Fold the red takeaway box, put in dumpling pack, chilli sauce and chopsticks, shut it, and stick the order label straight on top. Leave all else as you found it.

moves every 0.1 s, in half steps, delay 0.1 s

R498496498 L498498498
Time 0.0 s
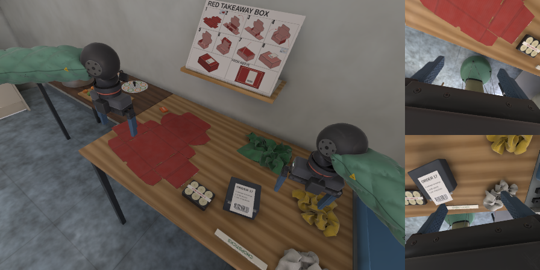C542 R577622318500600500591500458110e613587198 L439607365500600500591500458110e314574359

B500502499
B500509497
B500518494
B500527490
B501535487
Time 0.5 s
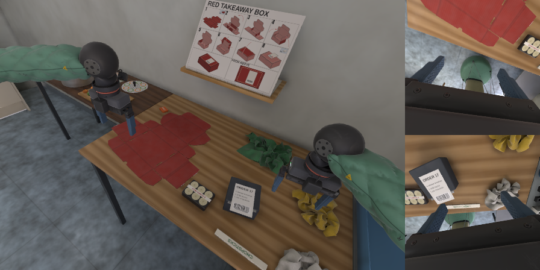C542 R574622318500600500590500457110e610586198 L436607367499600500590500457110e312574361

B501542484
B501549482
B501554480
B501560478
B502565477
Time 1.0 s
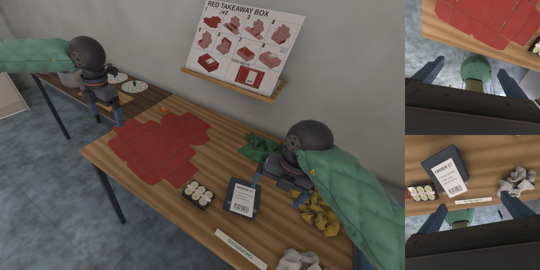C542 R558622319500600500587500451110e587586197 L424607378500600500587500451110e300574379

B502567476
B502569474
B502568475
B501568476
B501566476
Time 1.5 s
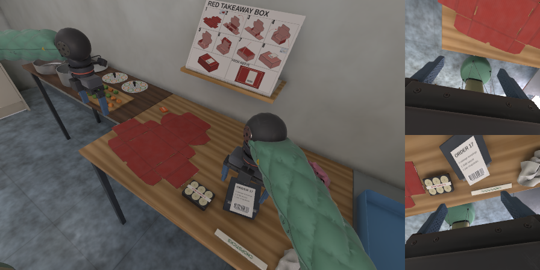C542 R535622323500600500582500443110e553587199 L407607394500600500582500443110e285574407

B502561477
B502558479
B501553481
B501546483
R499498496 B501539486
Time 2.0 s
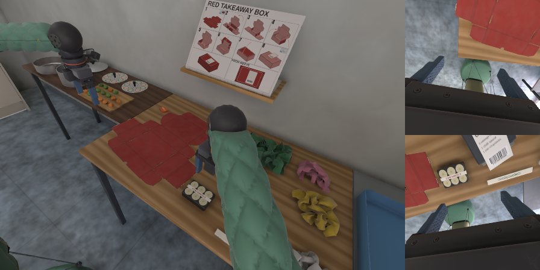C542 R515622328500600500577500436110e523587203 L394608410500600500577500437110e273574432

B500530489
B500523491
B500514495
hold
hold
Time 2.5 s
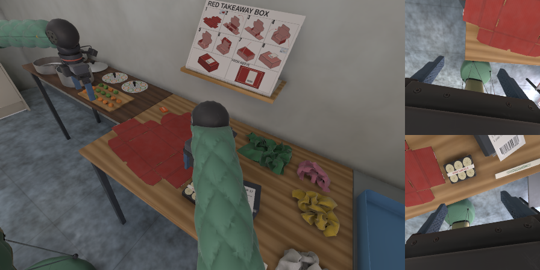C542 R507621331500600500575500434110e508587205 L388607416500600500575500434110e268573445

hold
hold
hold
hold
hold
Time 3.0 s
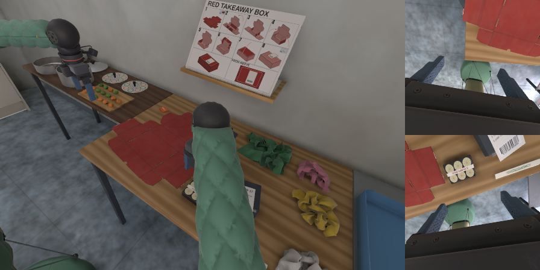C542 R508622330500600500575500434110e508587205 L389607416500600500575500434110e268574445

L499500496498498498500
L505500493495496497500
L508502489491494495500
L512504484487492496500e511506504
L515506482485488494500e511506504
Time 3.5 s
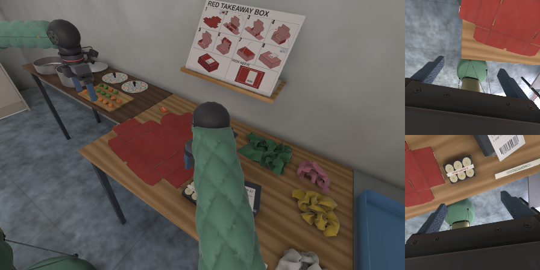C542 R508622330500600500575500434110e508587205 L391608414502600495577495437110e268574445

L523506478481486493500e511508506
L526504474476484491500e513510506
L530502469474480490500e511514506
L535500466470476490500e511516508
L537498466466472491500e513516508
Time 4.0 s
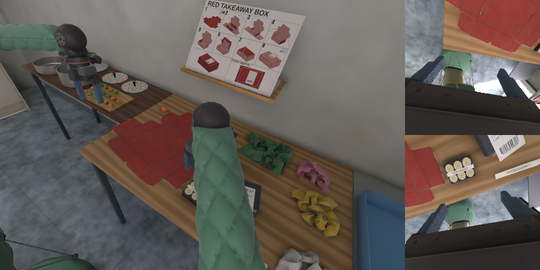C542 R508622330500600500575500434110e508587205 L399610407512596476585478453110e270576446

L543494463462468491500e513514508
L547488465456466492500e514520510
L552484468452462493500e516522510
L555478474451460495500e516522510
L561472477445456498500e516522510
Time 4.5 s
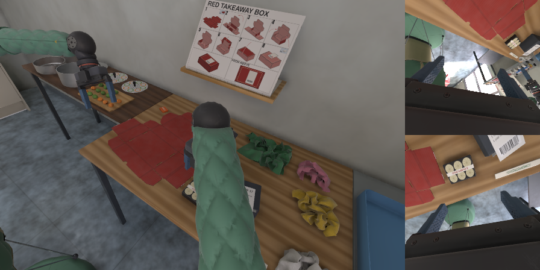C542 R508622330500600500575500434110e508587205 L414607397533577445592461501110e272580448

L562468485441454501500e516524510
L566462498438450503500e518528511
L570458510434448506500e518528511
L570460524430448508500e518530511
L573462540427444511500e520532511
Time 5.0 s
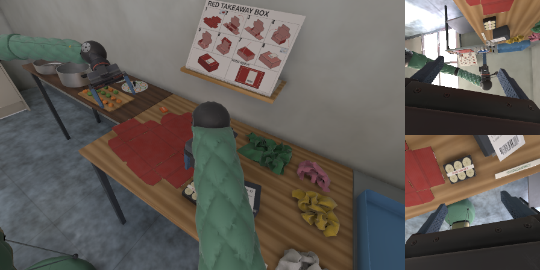C542 R508622330500600500575500434110e508587205 L431598397557545432581480555110e274584449

L573466558423444514500e520532511
L570472572421444516500e518528509
L566484589418442516500e518532509
L560496604416442517500e518532509
L553512613414444519500
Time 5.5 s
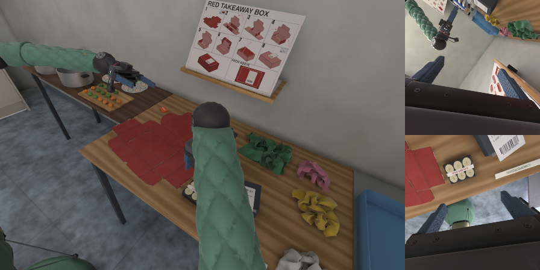C542 R508622330500600500575500434110e508587205 L453592419589508454536551578110e278591452

L546526618412444519500
L535538614412442519500
L524554604412444519500
L511566587414446519500
L502576566416448521500
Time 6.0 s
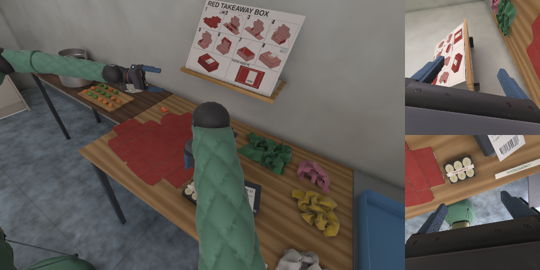C542 R508622330500600500575500434110e508587205 L462603446600505496497596527110e280596453

L495580545418450522500e527522506
L486584528425452523500e525516504
L479584521429452523500e529514504
L473578520431450525500e529512504
L469568521435450524500
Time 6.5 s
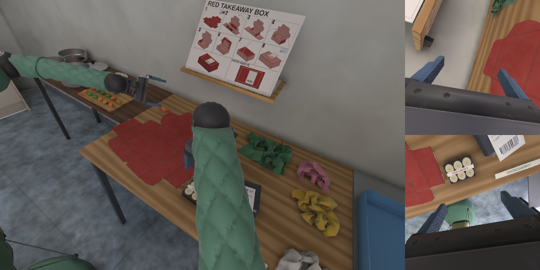C542 R508622330500600500575500434110e508587205 L459626457589535528483584449110e283601455

L465558523439448523500
L463548526443446523500e531506501
L461538524448446520500e537514503
L461528522452448519500e537514503
L461520520455450521500e535506501
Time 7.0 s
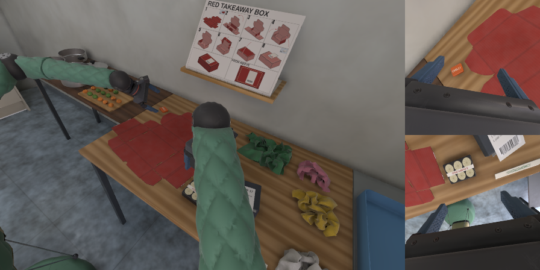C542 R508622330500600500575500434110e508587205 L450641463562569537508542409110e289603455

L460514514457452521500e536508501
L460510506461454520500e536510501
L460506500464458519500e530506500
L461502496468460519500e530506500
L464496491472464518500e528508500
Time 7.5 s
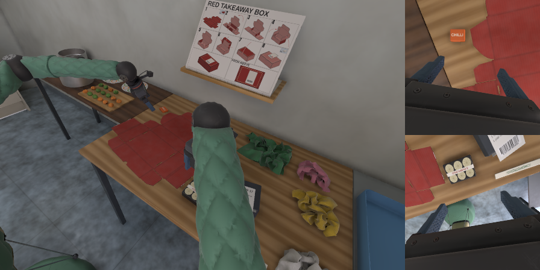C542 R508622330500600500575500434110e508587205 L439645465532591526544510411110e295604455

L468496489474470518500e528510500
L470494486476474518500e526510500
L472492488478476517500e526510500
L474490488482478517500e528510500
L476490489486482514500e526512500
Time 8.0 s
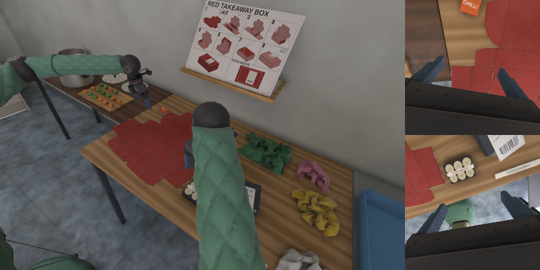C542 R508622330500600500575500434110e508587205 L430644462509599509568500426110e300605455

L480490489488486512500
L482492491489490510500
L487492492493492507500
L491492495495494505500
L493494497496498503500
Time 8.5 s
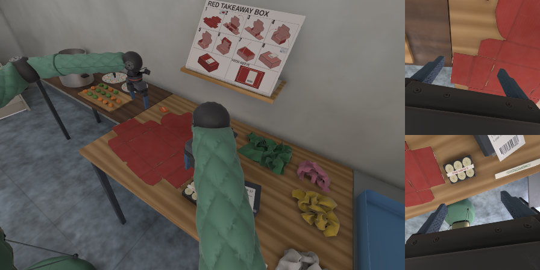C542 R508622330500600500575500434110e508587205 L427642459500600501574500433110e301605455

hold
hold
L498498500
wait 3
L496496501
L494494501
hold
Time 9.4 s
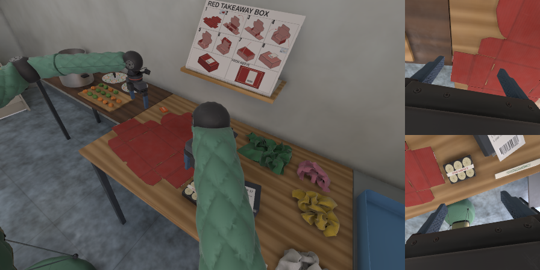C542 R508622330500600500575500434110e508586205 L427642459500600500574500433110e301605455

hold
hold
R496522541500500500482 L498518500500500500473
R494548582500500500463 L500536502500498500460
R493560600 L501548508500498500460
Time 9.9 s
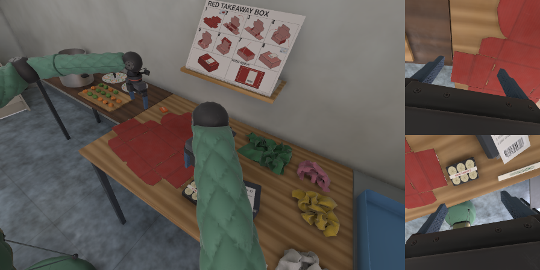C542 R508625336499600500575500434099e509586208 L426644459500600500575500433110e301606455

R492558598500500498466e515492601 L503544508500500498460
R492558596e512494605 L502540502
R492554592502500500482e510500606 L500538500
R492556596502500500500 L500540502
R494558598502500498482 L503540504500500500460
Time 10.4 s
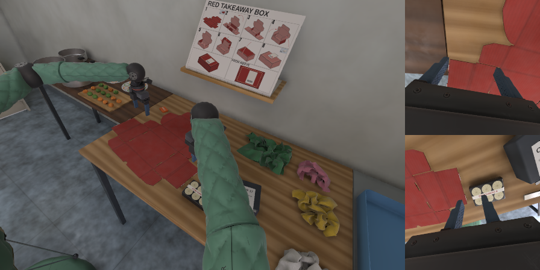C542 R506642363499600499575500434036e512584233 L428657461500600500575500434082e301612456

R494558596 L501526504500500500460
R492558596502500500482 L498506500500500500460
R492556594e494524610 L498496498500500500460
R493550588e490522607 L497494496500500500474
R496530555 L498496498
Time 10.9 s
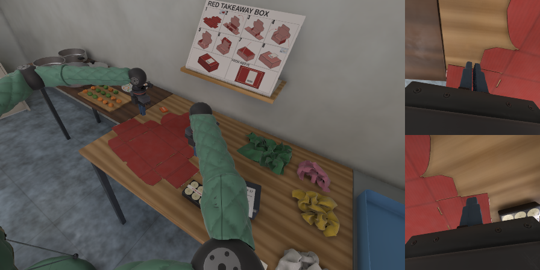C542 R504660392500600499575500434000e512589266 L428662462500600500575500434000e301615456

R498508516
hold
hold
hold
hold
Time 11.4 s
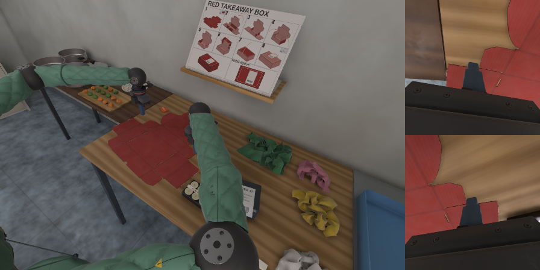C542 R504661394500600500575500434000e511589268 L428662462500600500575500434000e301615456

L502498498
R498494498 L502498498
hold
hold
hold
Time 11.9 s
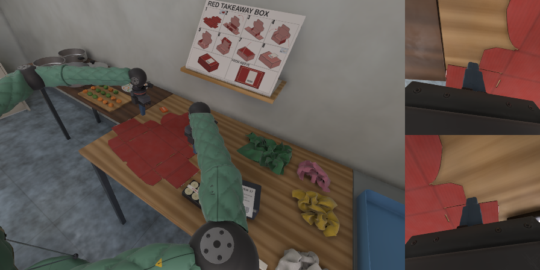C542 R504661394500600500575500434000e511589268 L428662462500600500575500434000e302615456

R496534501500502500500 L500532498
R494568501 L501562496502500500500e510532500
R494562501 L503558495e514528500
R494530503 L505528493e518520499
R490508503 L504510489e518512497
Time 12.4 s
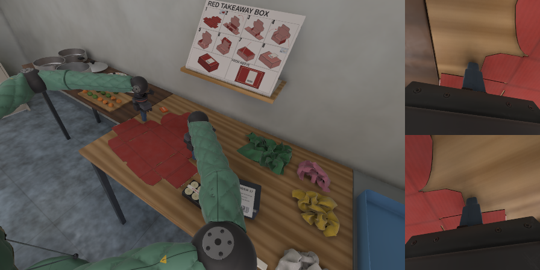C542 R503673395500600500574500433000e512594269 L429673461500600500575500434000e302619456

R487506508e496512527 L508506489
R487504508e496508527 L510506488e522512499
R487502510 L510504488
R493496505 L507496491
R494488503 L505488493
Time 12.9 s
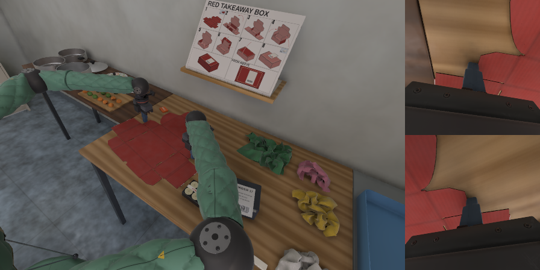C542 R502673396500600499574499433000e512594272 L430673460499600501575501434000e304619456

R493476505 L507476491
R489464506 L506464489
R485456508 L510458484
R481456511 L513458482
R478462515 L519462479
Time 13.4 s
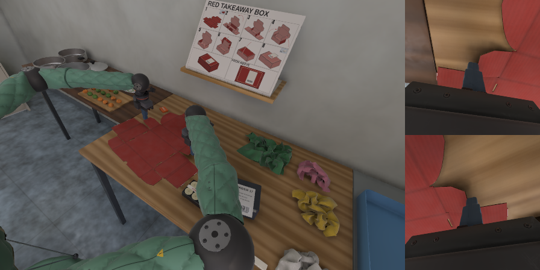C542 R500665397501600499574499433000e511591272 L432665458499600501575501434000e306616456

R478470515502500502500 L519468481497502496500
R492488503507500509500 L505490493493502491500
R510512488515500516500e514532474 L487514510485500484500e470528504
R521536479519500519500 L478536517481500481500
R517548479519500519500 L480548515483500478500
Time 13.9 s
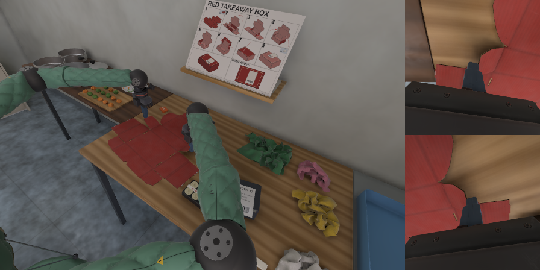C542 R501665397491599508574512433000e513594266 L432665459509599492574488434000e301619456

R510548486515500516500 L487548508485500482500
R501534496510500511500 L494534501490500487500
R498516498507500505500 L498516500
R498508498 L498508500498500498500
hold
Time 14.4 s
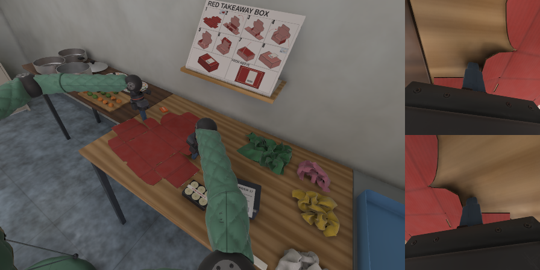C542 R502672395483597517572524435000e515602260 L430672460519597485572476435000e294626457

hold
R491498507505500509500 L503498493493498493500
R484486515515498518500 L510488488485498484500
R481472519519498521500 L516472483481500479500
R480458517522500523500e505526491 L517456479478500477500e494520499
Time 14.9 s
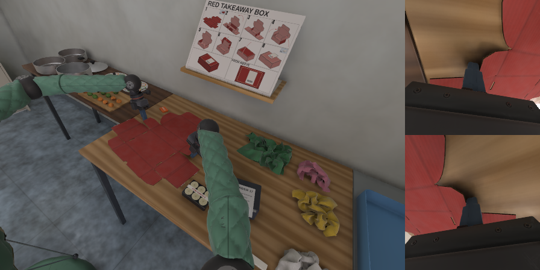C542 R500670398472593524569537438000e516607258 L432670458528593475569462439000e291630457

R471454521519500521500e502520502 L522452472481500479500e506512499
R467456525517500518500e500516516 L528456470485500482500
R464464530510500511500 L534466469
R462474532 L535476466
R459486535497500496500 L539486462503500504500
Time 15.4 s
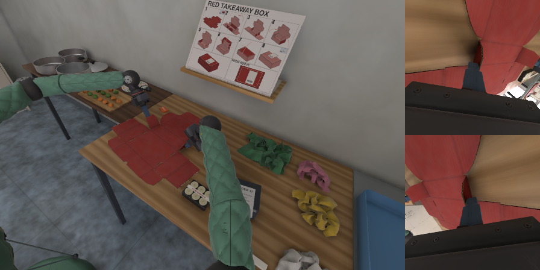C542 R491660406461585535563553443000e516607260 L441660450539585466564448444000e294630457

R459496535493500491500 L539496462507500507500
R460506532490500489500 L537506464509500509500
R462516532492500489500 L535516466509500509500e562490495
R471528525495500493500e488500554 L526528474507500507500
R478534515497500496500 L519534479
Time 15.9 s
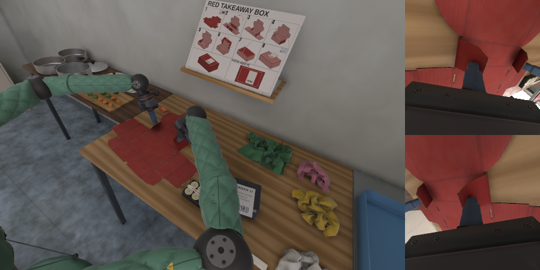C542 R481664415468590529567543440000e513603273 L451664442533590472567457440000e307627456

R487534508497500496500 L510536486503500504500
R492530503497500496500 L503528493503500504500
R496516501498500498500 L500516498502500502500
R498500498 L500500498
R492464503 L505464493
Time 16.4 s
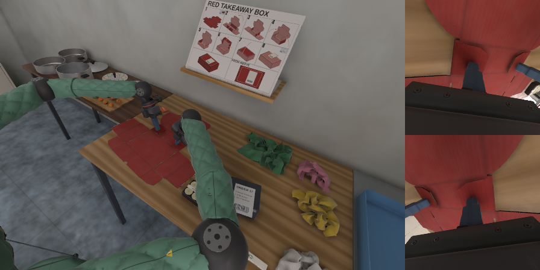C542 R479670416470591527568541439000e513605276 L452670440531591473568459440000e309629456

R487428510502500502500e491478522 L510426488500500498500
R483406511 L512406484
R482412501 L503414481
R477446457495500495500e498494512 L461448471505500505500e490472501
R472484409488500488500e505472455 L414482464510500513500e450476503
